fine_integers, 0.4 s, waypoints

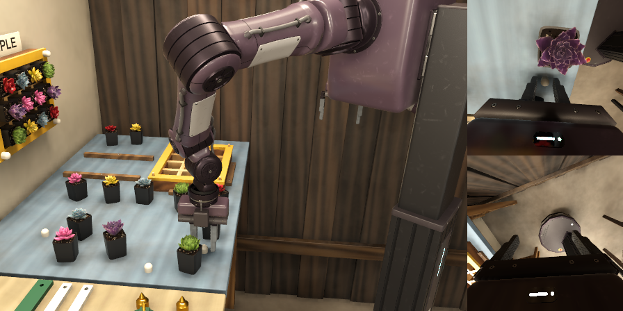R 277 -303 972, 0 -1 -100, -93 -36 0, 110. L 268 370 819, 0 0 -100, -82 -57 0, 32. Base. Camera -311 974 1411, 58 -71 -40, -77 -64 2
27686,-30274,97245,25902,-17715,64,11000,26769,36961,81944,27821,-14537,-55,3214,0,0,0

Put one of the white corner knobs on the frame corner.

27634,-30290,97263,25911,-17722,58,11000,26797,36929,81559,27831,-14549,-5,3214,12,6,-1
